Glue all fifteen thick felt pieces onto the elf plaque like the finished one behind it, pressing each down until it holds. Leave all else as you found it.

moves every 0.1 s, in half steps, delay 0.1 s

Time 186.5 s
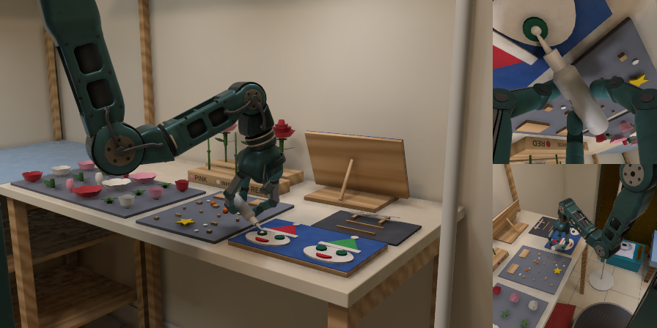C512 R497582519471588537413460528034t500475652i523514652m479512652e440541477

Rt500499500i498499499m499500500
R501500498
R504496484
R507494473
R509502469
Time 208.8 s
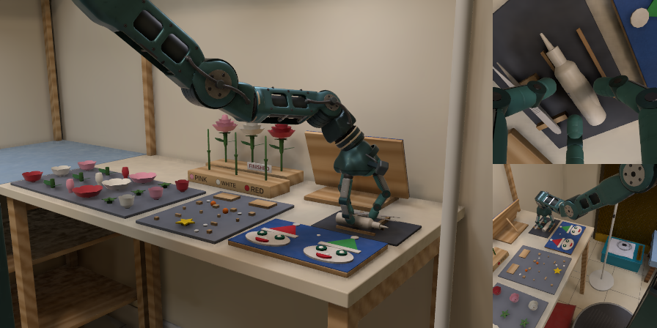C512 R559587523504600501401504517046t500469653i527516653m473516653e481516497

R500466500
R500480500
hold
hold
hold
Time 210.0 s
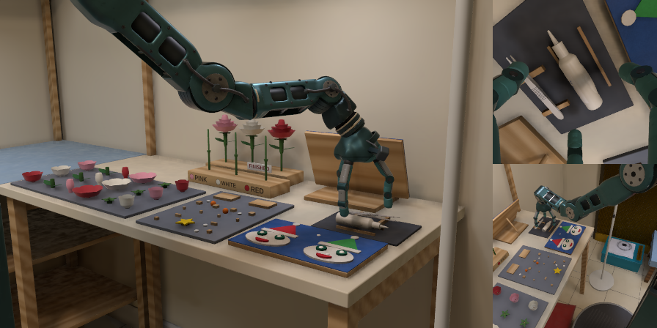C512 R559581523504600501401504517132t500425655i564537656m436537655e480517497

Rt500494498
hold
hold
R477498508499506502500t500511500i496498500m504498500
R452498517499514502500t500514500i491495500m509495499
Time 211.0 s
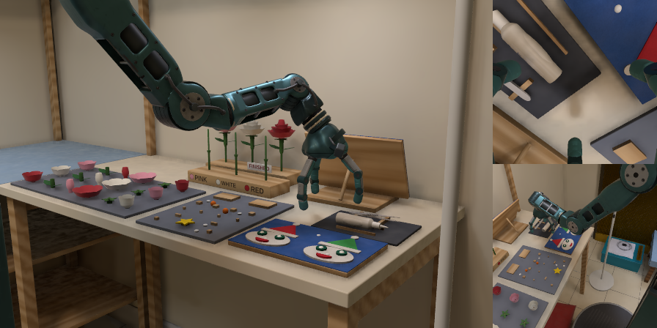C512 R536580531503600500408503538118t500433652i558534653m442534652e463528499

R389498538498534504500t500506500i490494500m510494500
R388504540498534504500t500507500i490494500m510494500
R388512540498534504500t500508500i490494500m510494500
R396522537500532504500t500508500i490494498m510494498
R408530533501530503500t500508500i490494493m510494493
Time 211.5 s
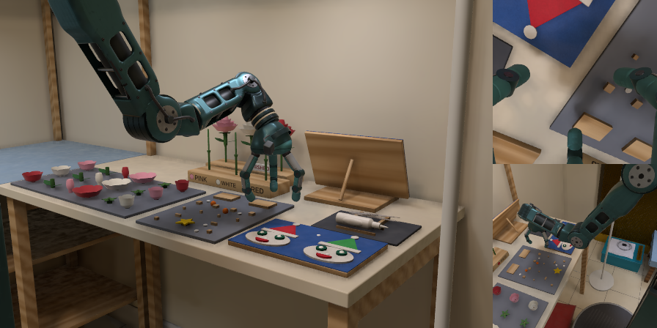C512 R505582542502600500425501566084t500444652i541524652m459524652e450532502

R427530524499524502500t500508500i490494489m510494489
R449522518499516502500t500510500i489494486m511494486
R475512509t500512494i490494490m510494490
R492504503501502503500t500512490i490494495m510494495
R500500500t500511486i491495498m509495498
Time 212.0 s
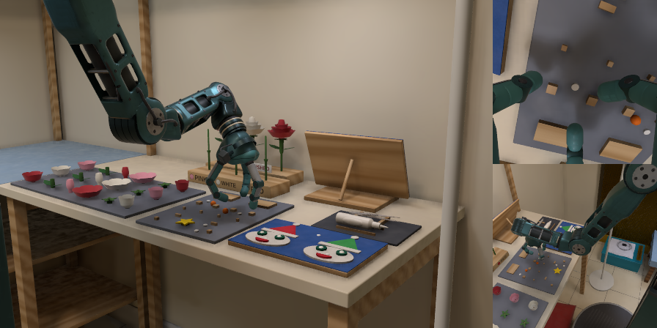C512 R494586546501600499434501575052t500458649i526515637m474515637e446533504

Rt500511489i490494499m511494499
Rt500509494i491495500m509495500
Rt500507498i496497500m504498500
Rt500506499i496498500m503498500
Rt500505500
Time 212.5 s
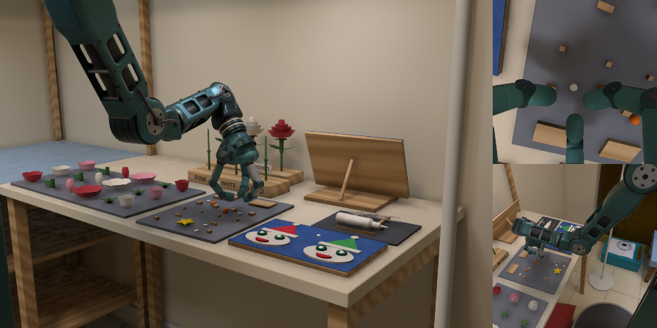C512 R494586546500600500434500575024t500473637i515509637m485509637e446533504

Rt500506500
Rt500506500
Rt500506500
Rt500505500
Rt500501499i498499499m503498499
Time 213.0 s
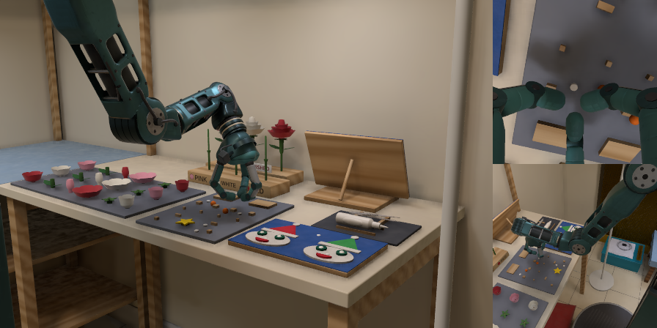C512 R494586546500600500434500575015t500483637i513508637m487508636e446533504

Rt500503497i494496496m507496496
Rt500502500i501500500m500500501
Ri502501501m498501501
R500504500500502500500
R503520499500508500500
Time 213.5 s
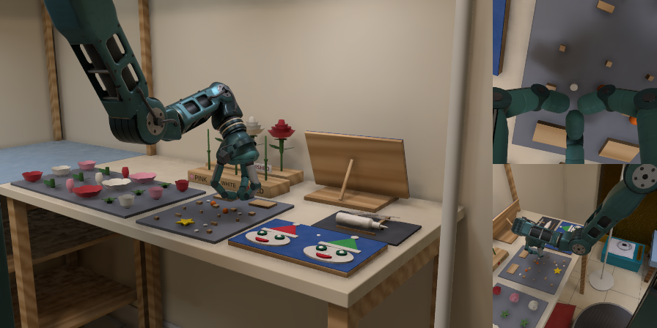C512 R494586546500600500434500575011t500485636i512507636m488507636e446533504

R503536499500514500500
R503540499500512500500
R502534501
R500524500
R498516499
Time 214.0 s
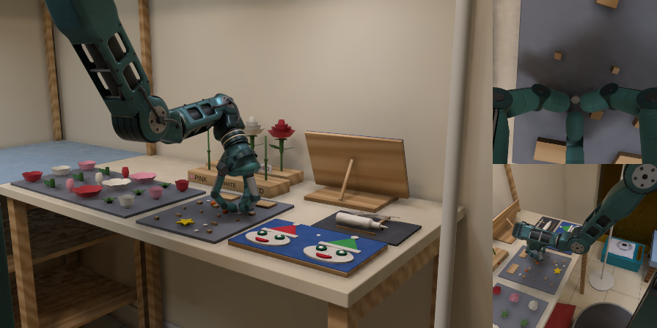C512 R494595546500600500440500580013t500485636i513507636m487507636e447532505

R498508499
R500504500
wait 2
Rt500503500i498499500m502499500
Rt500505500i496498500m504498500
hold
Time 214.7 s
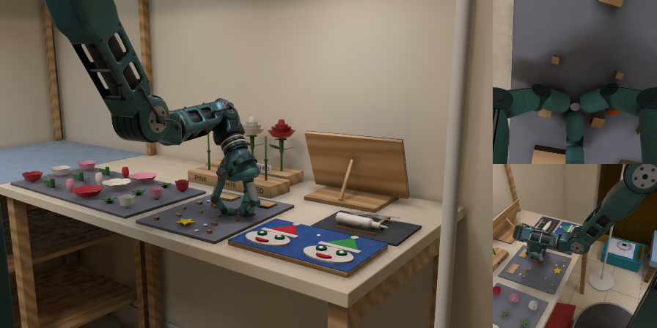C512 R494596546500600500440500580011t500487636i513507636m488507636e447532505

Rt500505500i496498500m504498500
Rt500502500i498499500m501500500
Rt500501499i498499498m502499498
Rt500502497i496498496m504498496
hold
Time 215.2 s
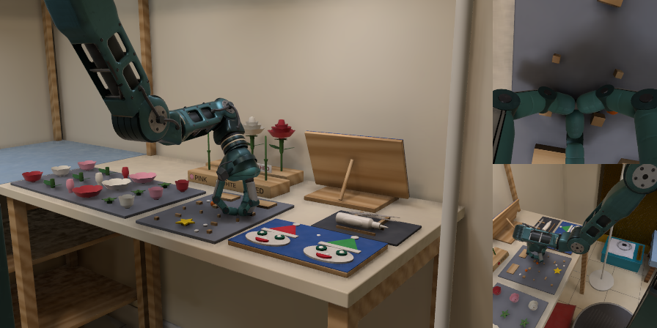C512 R494596546500600500440500580004t500490636i510506636m490505636e447532505

Ri496498497
Rm505497497
hold
R500498500m504498498
R500482500i496498498
R502460496m503498498
R506438481t500502499i497498498
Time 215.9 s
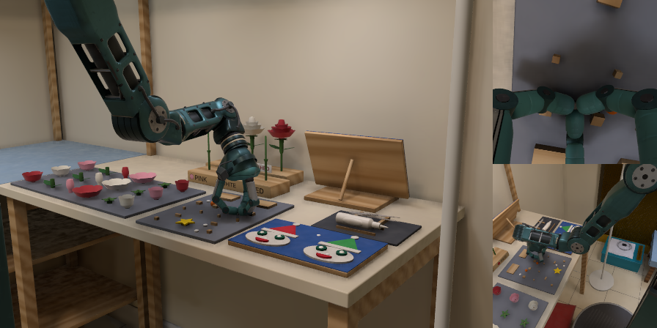C512 R494592545500600500440500580004t500490636i510506636m491505636e447532504

R512428460
R520442432
R527468409499498502500
R531490396
R531502394
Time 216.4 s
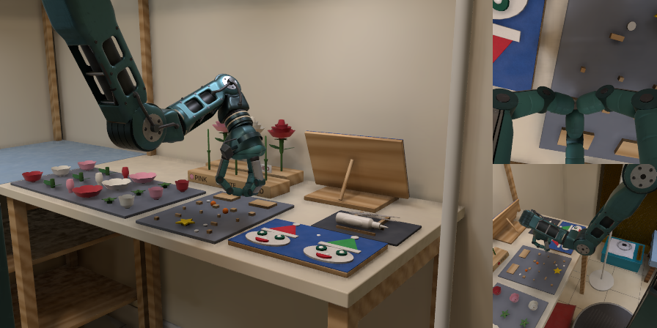C512 R499581530500600500439500579004t500490636i510506636m491505636e446537494

R528510401m502498498
R526516411
R520518432
R515516454
R507510477
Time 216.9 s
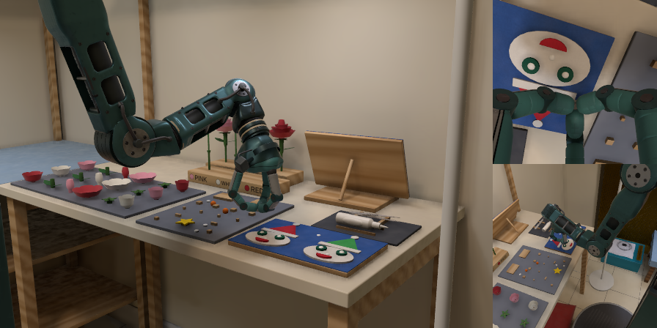C512 R506584507500600500439500579004t500490636i510506636m491505636e443540483

hold
hold
hold
R501516498t500504497i495497497m505497497
R502532496i494496496m506496496
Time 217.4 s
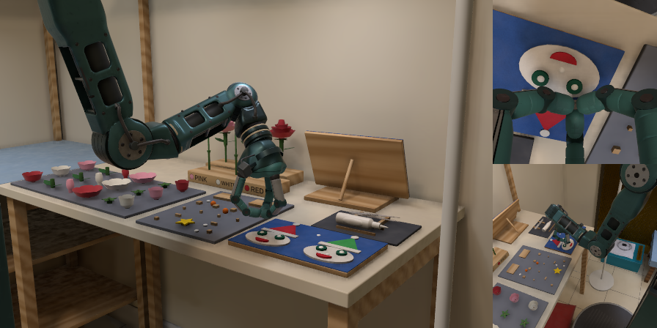C512 R506585506500600500439500579004t500490636i510506636m491505636e442540483

R501538498t500505497i494496496m506496496
R500530500
R500520500
R502512501
R500508500
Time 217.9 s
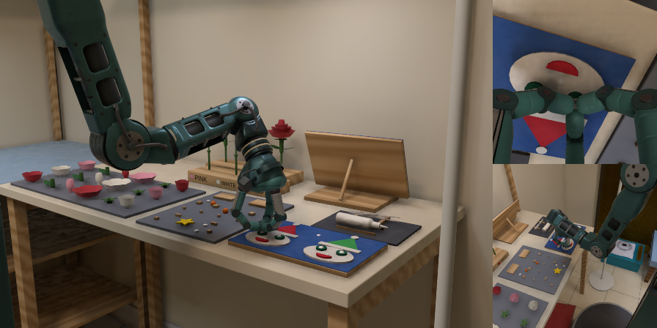C512 R506592506500600500439500579004t500490636i510506636m491505636e442540482

R500504500t500504497i496497496m504497496
Rt500501499i498499499m502499499
Rt500499500i501500500m499500500
Rt500498500i501501500m499501500
Rt500497500i502501500m498501500
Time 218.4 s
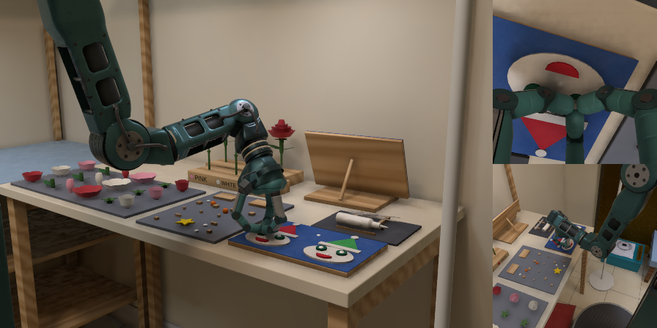C512 R506593506500600500439500579005t500490636i510506636m491505636e442540482

R500502500t500497500i503502500m497502500
Rt500497500m497502500
Rt500497500
R500498500
R499492502
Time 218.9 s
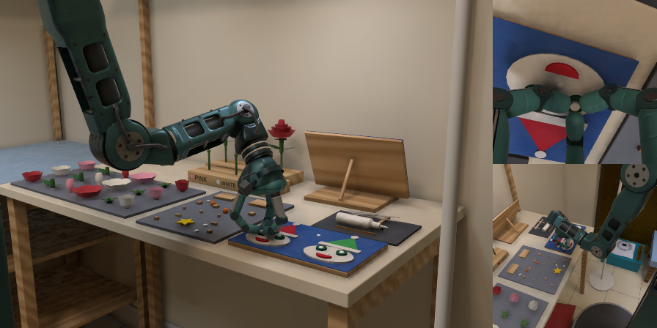C512 R506593506500600500439500579013t500485636i513507636m487507636e442540482

R497484503
R490486513
R483492519
R487502516
R495508507
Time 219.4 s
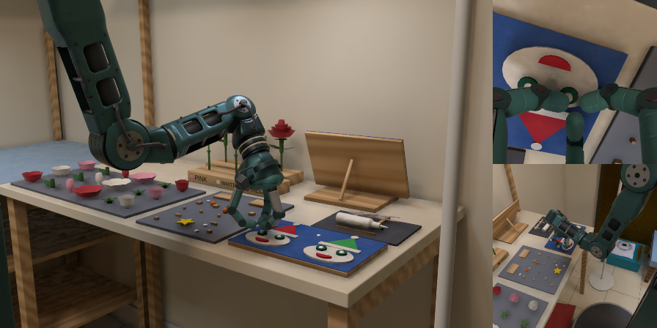C512 R504591509500600500439500579013t500484636i513507636m487507636e441540483

R500510500
R501508498
R501508498
Rt500500501
R498506499
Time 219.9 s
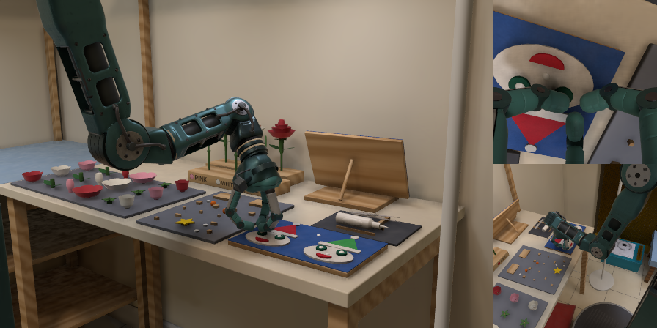C512 R504592509500600500439500579013t500485635i513507636m487507636e441540483

hold
Rt500499502
Rt500498503
hold
hold
R497500501
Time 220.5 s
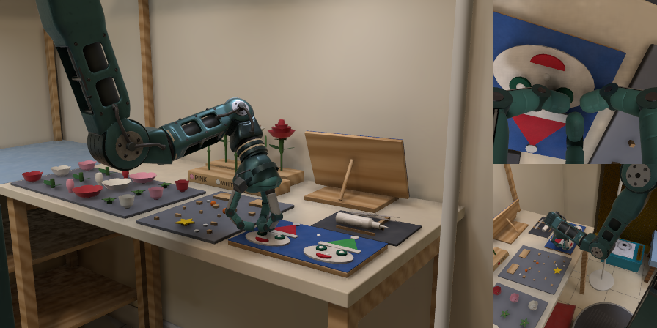C512 R504592509500600500439500579013t500486635i513507636m487507636e441540483

R499494502t500497504
R499490502
R499486502
R497472501t500500499
R490460502t500501498
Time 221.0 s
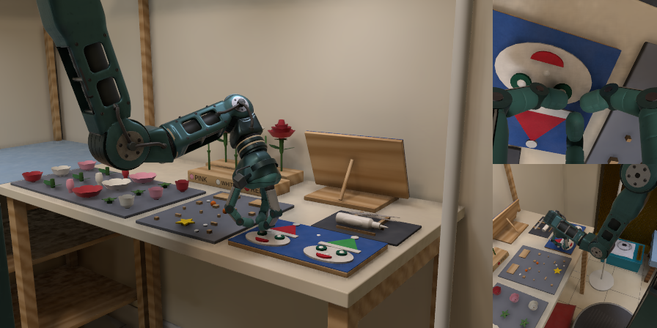C512 R503589509500600500439500579014t500483639i513507636m487507636e441540483

R464454509
R433460515500498500500t500501499
R409476521503494497500t500501499
R398496522506490496500
R398512520508488497500
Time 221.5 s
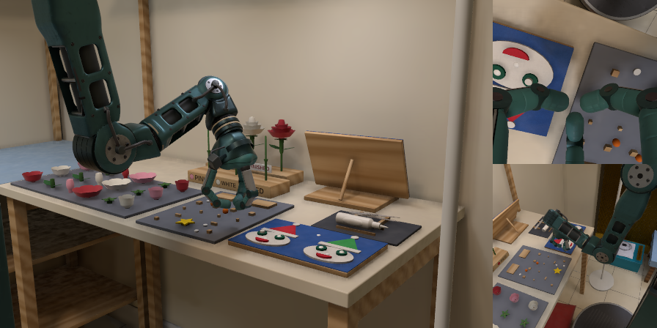C512 R484582514503600502435500576013t500485636i513507636m487507636e432542478

R412522519510488498500
R434526513
R457524510504496502500
R478514506
R493506501501500503500
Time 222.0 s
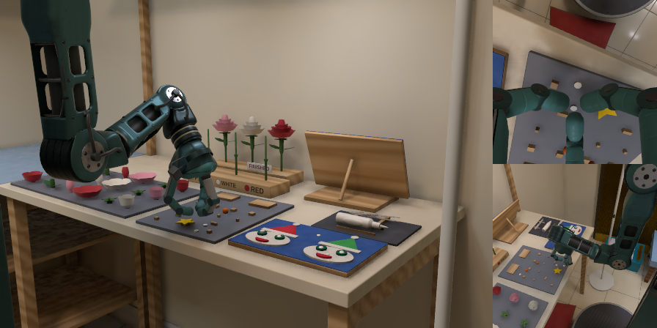C512 R471586517503600507431498573013t500485636i513507636m487507636e425543470

hold
hold
R501518503494506504500
R503536503487512505500
R503542503490512504500
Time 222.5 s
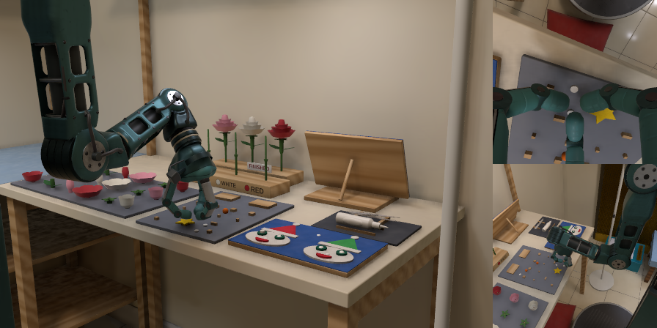C512 R471590517501600502435499576013t500485636i513507636m487507636e426543473

R502534501495506502500
R500524500
R500514500
R500508500
hold
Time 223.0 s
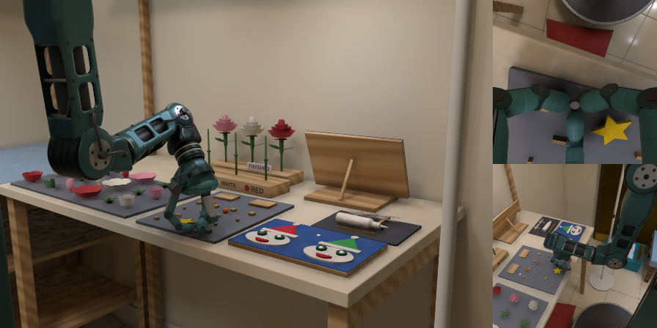C512 R471596517500600500437500577013t500485636i513507636m487507636e427543474

hold
Rt500503500i498499500m502499500
Rt500505500i496498500m504498500
hold
Rt500505500i496498500m504498500
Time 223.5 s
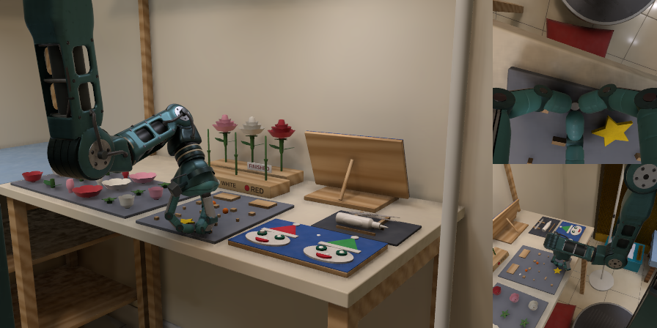C512 R471596517500600500437500577006t500489636i510506636m490506636e427543474

Rt500504500i496498500m504498500
Rt500500499i499499499m501499499
Rt500502497i496498496m504498496
R500504500
Rt500504498i495497497m505497497
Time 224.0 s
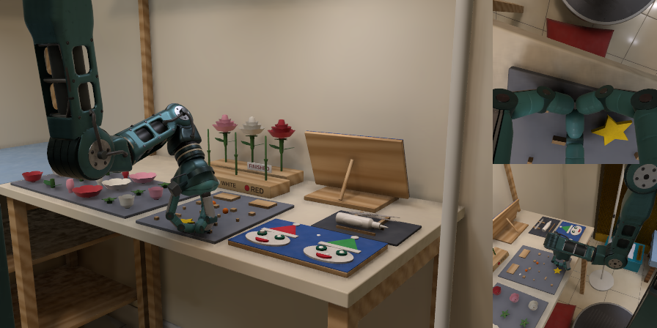C512 R471596517500600500437500577004t500490636i509505636m491505636e427543474

hold
hold
R501478498503496499500
R503454497508492497500t500503498
R524432488509490495500
R548426479506492496500t500503498i496498497m504498497
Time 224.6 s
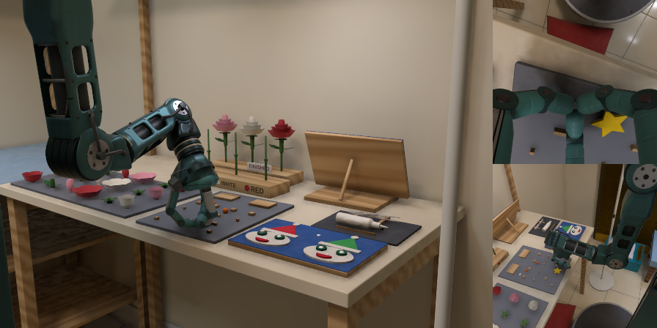C512 R473588516502600504433498574004t500490636i509505637m491505637e426543472

R578444470497502501500
R600472464490510504500
R613492458490510504500
R612504456
R605512457498500499500
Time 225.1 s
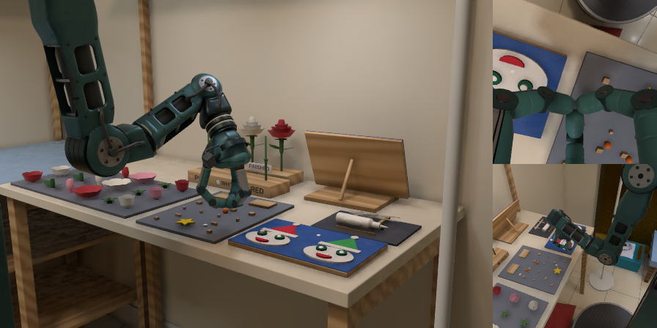C512 R495580508499600500436499577004t500490636i509505637m491505636e437541480

R597518460
R575520471
R552520480
R527514492
Rt500502499i497498498m503498498
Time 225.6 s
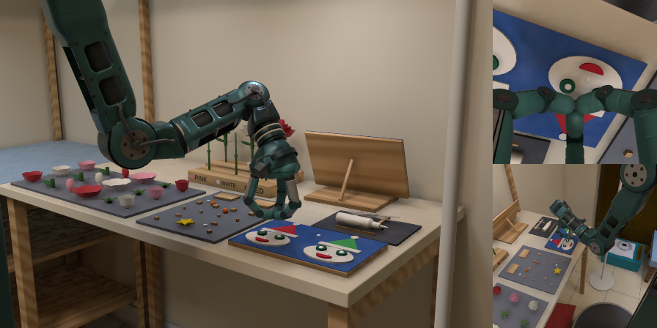C512 R514584499500600500436500577004t500490636i509505637m491505636e446539482

R500500500
hold
R498502499i496498497m504498497
R500518500t500503498i495497496m505497496
R500532500
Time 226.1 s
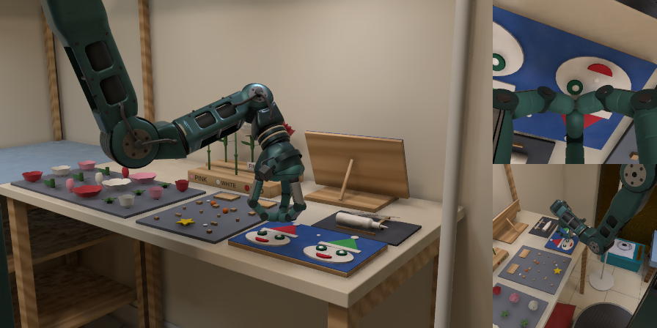C512 R515586499500600500436500577004t500490637i509505637m491505637e446539482

R498536499
R498530499
R500520500
R500512500
R502506501
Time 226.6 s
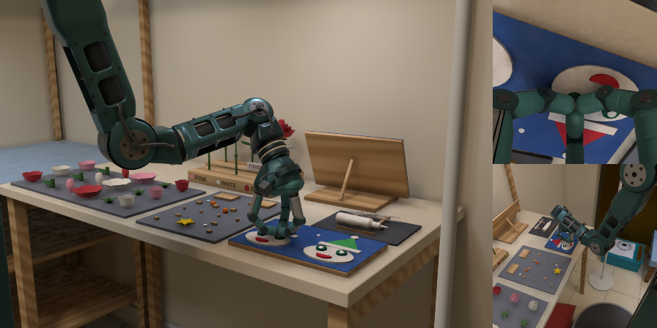C512 R514592499500600500436500577004t500490637i509505636m491505636e445540481

R500504500i496498497m504498497
R500504500t500501499i499499499m501499499
Rt500499500i501500500m499500500
Rt500498500i501501500m499501500
Rt500497500i502501500m498501500
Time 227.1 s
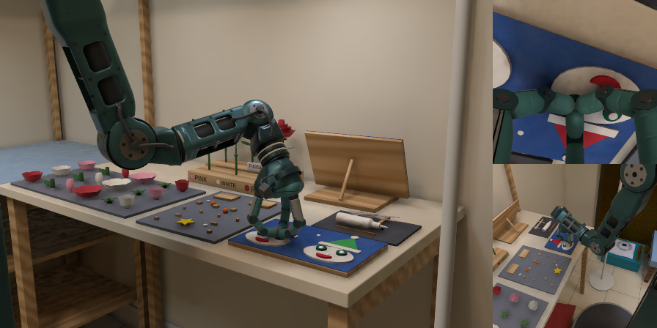C512 R514593499500600500436500577005t500489636i510506636m490506636e445540481

Rt500497500i503502500m497502500
Rt500497500i504502500m496502500
Rt500497501
R500498500i501501501
R501492498m500500501
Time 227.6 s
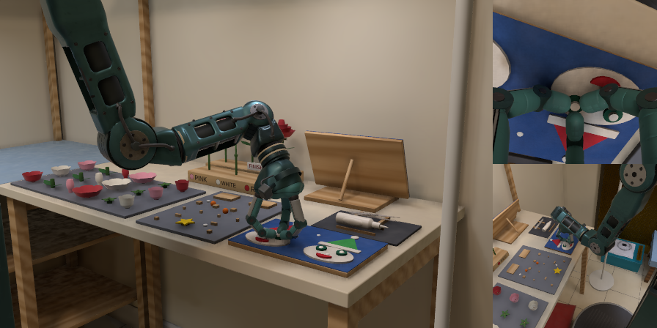C512 R514593499500600500436500577014t500485636i514508636m486508636e445540481

R500484496
R495486485
R492492477
R492502482
R497508492
